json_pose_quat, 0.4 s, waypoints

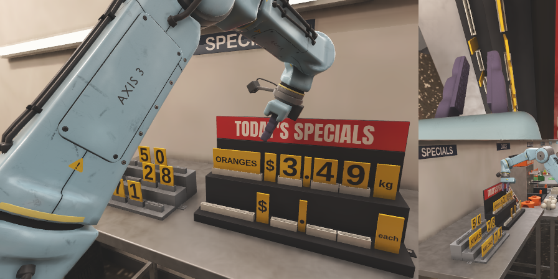R 602 -109 240, 1 43 -90, 100 -1 0, 22. Base. Camera 30 -233 357, 87 44 -22, 44 -90 -3
{"arm": {"position": [0.602, -0.109, 0.240], "rotation": [0.153, -0.692, -0.687, -0.157], "gripper": 0.022}, "base": [0.000, 0.000, 0.000]}

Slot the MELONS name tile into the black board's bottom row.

{"arm": {"position": [0.580, 0.041, 0.220], "rotation": [0.155, -0.692, -0.688, -0.157]}}
